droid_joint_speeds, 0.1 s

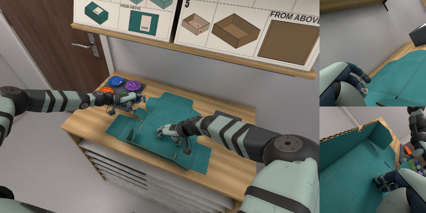R joints 99 24 47 87 12 -20 -101, 502 -47 13, 2 2 -100, 10 99 3, 81, tips 13 -8 102, 18 89 104, 3 90 105, -11 90 102. L joints 79 43 61 74 -17 -17 -72, 613 137 46, 17 -58 -80, -76 44 -48, 33, tips 15 -8 93, 12 -71 93, 5 -37 62, -9 -34 56. Torso joints 781. Base. Camera 154 -125 645, 62 22 -75, 36 -93 2

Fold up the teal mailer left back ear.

[0.00, 0.00, 0.00, 0.01, 0.00, 0.00, 0.00, 0.00, 0.000, 0.000, 0.000, 0.000, 0.000, 0.000, 0.000, 0.000, 0.000, 0.000, 0.000, 0.000, 0.12, -0.04, -0.01, 0.15, 0.09, 0.16, 0.03, 0.61, 0.000, 0.000, 0.000, 0.000, 0.000, 0.000, 0.000, 0.000, 0.000, 0.000, 0.000, 0.000, 0.000, 0.000, 0.000, 0.00]
